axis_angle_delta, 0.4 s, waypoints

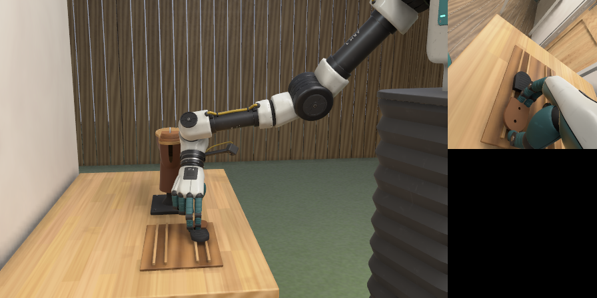R 458 -375 25, 1 1 -100, 38 93 2, 47, tips 15 16 124, 23 77 125, 6 78 125, -10 40 62, -21 40 56. Base. Camera 731 650 420, -31 -93 -20, -95 32 0

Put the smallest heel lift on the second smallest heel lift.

position: 0.3 -0.2 4.3; rotation: -0.54 -0.56 -0.62 5.2; gripper: 3.2; thumb: 0.1 1.4 -0.2; index: 0.0 -0.8 -0.1; middle: 0.0 -0.7 -0.1; ring: 0.0 0.1 -0.5; little: 0.0 0.1 -0.3
base: 0.0 0.0 0.0
